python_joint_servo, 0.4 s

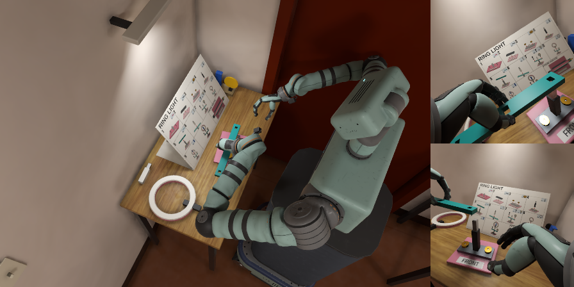R joints 1 69 -29 122 70 -30 51, 360 -230 175, -4 61 -79, 99 10 3, 34, tips 13 16 105, 20 62 105, 6 63 105. L joints 53 29 -68 121 60 -120 147, 395 5 217, 6 -25 -97, -97 -23 0, 22, tips 12 -20 104, 20 -54 106, 6 -55 105. Torso joints 343. Base. Camera 121 570 1364, 25 -42 -87, -86 -52 1
right.servo_j([0.018, 1.212, -0.499, 2.121, 1.220, -0.525, 0.886])
right.gripper.move(0.034)
right.move_thumb(0.013, 0.016, 0.105)
right.move_index(0.020, 0.062, 0.105)
right.move_middle(0.006, 0.063, 0.105)
left.servo_j([0.930, 0.510, -1.181, 2.105, 1.047, -2.094, 2.559])
left.gripper.move(0.022)
left.move_thumb(0.012, -0.020, 0.104)
left.move_index(0.020, -0.054, 0.106)
left.move_middle(0.006, -0.055, 0.105)
torso.move(0.343)
base.move(0.000, 0.000, 0.000)

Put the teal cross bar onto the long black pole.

right.servo_j([0.017, 1.213, -0.497, 2.124, 1.219, -0.526, 0.888])
right.gripper.move(0.035)
right.move_thumb(0.012, 0.015, 0.105)
right.move_index(0.020, 0.063, 0.105)
right.move_middle(0.005, 0.063, 0.105)
left.servo_j([1.022, 0.255, -1.181, 1.802, 1.031, -2.089, 2.570])
left.gripper.move(0.007)
left.move_thumb(0.017, -0.054, 0.090)
left.move_index(0.017, -0.035, 0.099)
left.move_middle(0.005, -0.040, 0.098)
